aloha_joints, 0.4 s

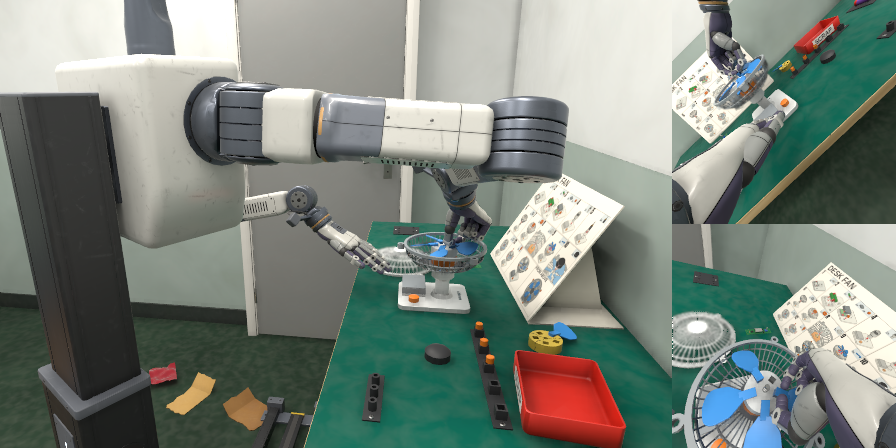R joints 85 64 -102 107 54 -49 73, 574 -284 1012, -1 21 -98, 98 -17 -5, 2, tips 18 33 107, 20 55 109, 7 45 63, -10 42 56, -22 42 51. L joints 33 20 -55 99 49 -60 -15, 475 -44 907, 3 -8 -100, -37 93 -9, 29, tips 56 -104 74, 26 -141 100, 4 -153 102, -18 -145 97, -40 -122 85. Torso joints 811. Base. Camera -334 -716 1356, 72 63 -29, 65 -76 -1
[0.570, 0.357, -0.951, 1.727, 0.847, -1.054, -0.256, 0.30, 0.056, -0.104, 0.074, 0.026, -0.141, 0.100, 0.004, -0.153, 0.102, -0.018, -0.145, 0.097, -0.040, -0.122, 0.085, 1.479, 1.112, -1.783, 1.866, 0.936, -0.853, 1.271, 0.02, 0.018, 0.033, 0.107, 0.020, 0.055, 0.109, 0.007, 0.045, 0.063, -0.010, 0.042, 0.056, -0.022, 0.042, 0.051, 0.811, 0.000, 0.000, 0.000]

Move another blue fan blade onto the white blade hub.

[0.570, 0.357, -0.951, 1.726, 0.847, -1.054, -0.256, 0.30, 0.056, -0.104, 0.075, 0.026, -0.144, 0.096, 0.004, -0.154, 0.102, -0.018, -0.145, 0.097, -0.040, -0.123, 0.085, 1.464, 1.109, -1.785, 1.861, 0.919, -0.842, 1.282, 0.00, 0.019, 0.040, 0.103, 0.020, 0.047, 0.104, 0.007, 0.045, 0.063, -0.011, 0.043, 0.055, -0.021, 0.041, 0.052, 0.811, 0.000, 0.000, 0.000]
